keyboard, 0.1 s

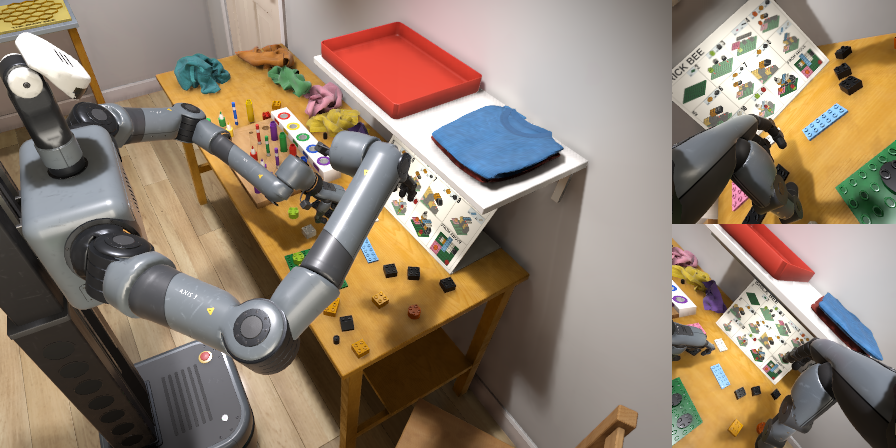R 98 707 742, -1 100 0, 73 0 68, 96, tips 17 -13 122, 29 106 123, 6 107 125, -18 107 121. L 4 986 964, 1 100 1, -95 1 -31, 32, tips 17 -13 113, 27 -79 114, 6 -44 75, -13 -40 66. Base. Camera 1045, 0 72 69, 100 -1 0

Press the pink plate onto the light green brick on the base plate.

L> d1 f1 w23 q3 x3 thumb 0 9 0 index 1 -9 0 middle 0 0 4 ring 0 0 4
